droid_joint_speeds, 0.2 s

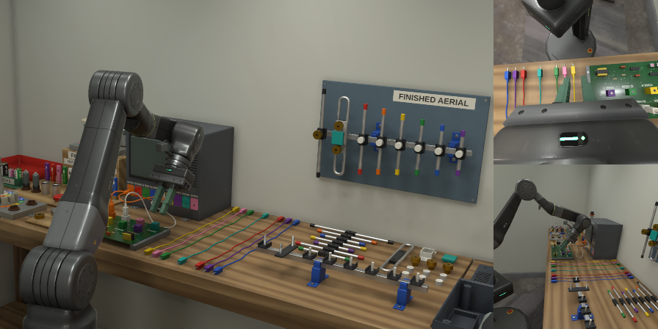R joints -62 45 60 10 111 16, 308 400 108, -42 -44 -79, -72 69 0, 21. Torso joints 320. Base. Camera 99 -1245 644, 26 94 -24, 97 -25 4

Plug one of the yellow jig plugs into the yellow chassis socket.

[0.08, 0.29, 0.16, 0.04, -0.15, -0.07, 0.81, 0.001, 0.000, 0.000, 0.00]
